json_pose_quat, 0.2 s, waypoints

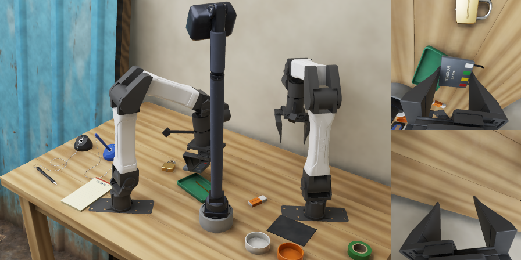R 299 -246 123, -9 2 -100, 2 100 2, 75. L 236 81 56, -1 -10 -100, 90 -43 4, 65. Camera -1199 -27 984, 87 6 -49, 7 -100 0
{"right": {"position": [0.299, -0.246, 0.123], "rotation": [0.046, -0.012, -0.999, -0.010], "gripper": 0.075}, "left": {"position": [0.236, 0.081, 0.056], "rotation": [0.040, 0.846, 0.530, -0.028], "gripper": 0.065}}

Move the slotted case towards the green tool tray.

{"left": {"position": [0.261, 0.072, 0.052], "rotation": [0.041, 0.882, 0.468, -0.035], "gripper": 0.060}}
